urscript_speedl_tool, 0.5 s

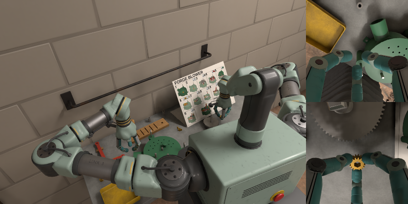R 350 839 940, 0 100 0, 20 0 98, 19, tips 0 -16 146, 15 9 146, -16 9 146. L -170 678 595, 0 100 0, -11 0 99, 19, tips 0 17 146, 15 -9 147, -15 -9 146. Base. Camera 876, -6 59 81, 100 10 0

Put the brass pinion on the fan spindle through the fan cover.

speedl(in_tool([0.076, -0.086, -0.143, -0.01, 0.00, 0.74]), a=5) # right
rq_move(248) # right
set_thumb([0.000, 0.000, 0.000]) # right
set_index([0.000, 0.000, 0.000]) # right
set_middle([0.000, 0.000, 0.000]) # right
speedl(in_tool([0.000, 0.000, 0.000, 0.00, 0.00, 0.00]), a=5) # left
rq_move(220) # left
set_thumb([0.000, 0.000, 0.000]) # left
set_index([0.000, 0.000, 0.000]) # left
set_middle([0.000, 0.000, 0.000]) # left
set_base([0.000, 0.000, 0.000])
